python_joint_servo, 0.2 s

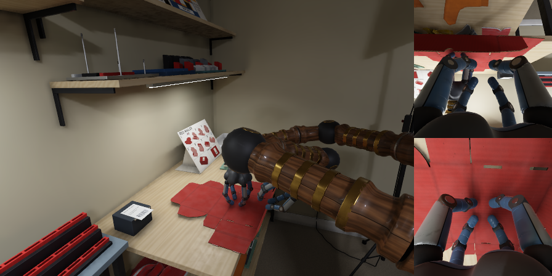R joints 39 87 -95 84 87 -84 -103, 776 -231 821, 1 0 -100, -85 53 -1, 41, tips 0 -30 179, 31 1 179, -1 30 178, -31 1 179. L joints -4 102 -105 112 60 -100 84, 599 -159 924, 69 16 -71, -65 57 -50, 42, tips 0 31 179, 32 0 179, 0 -30 179, -31 0 179. Torso joints 197. Base. Camera 271 629 1439, 60 -75 -29, -79 -61 -4
right.servo_j([0.687, 1.522, -1.667, 1.473, 1.522, -1.463, -1.795])
right.gripper.move(0.041)
right.move_thumb(0.000, -0.030, 0.179)
right.move_index(0.031, 0.001, 0.179)
right.move_middle(-0.001, 0.030, 0.178)
right.move_ring(-0.031, 0.001, 0.179)
left.servo_j([-0.061, 1.772, -1.841, 1.953, 1.046, -1.744, 1.469])
left.gripper.move(0.042)
left.move_thumb(0.000, 0.031, 0.179)
left.move_index(0.032, 0.000, 0.179)
left.move_middle(0.000, -0.030, 0.179)
left.move_ring(-0.031, 0.000, 0.179)
torso.move(0.197)
base.move(0.000, 0.000, 0.000)

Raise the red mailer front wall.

right.servo_j([0.685, 1.509, -1.678, 1.466, 1.519, -1.456, -1.804])
right.gripper.move(0.052)
right.move_thumb(0.000, -0.032, 0.179)
right.move_index(0.037, 0.003, 0.181)
right.move_middle(0.004, 0.039, 0.181)
right.move_ring(-0.034, -0.001, 0.180)
left.servo_j([-0.062, 1.773, -1.840, 1.951, 1.048, -1.744, 1.468])
left.move_thumb(0.000, 0.032, 0.178)
left.move_middle(0.000, -0.031, 0.179)
torso.move(0.196)
